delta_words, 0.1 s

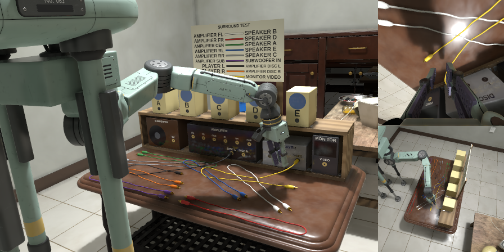R 287 470 1107, 22 97 10, -41 0 91, 23. Base. Camera 562, -2 28 96, 100 8 0

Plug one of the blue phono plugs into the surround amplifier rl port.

R left 25 up 2 near 12 cw 16 tipleft 1 B500500500
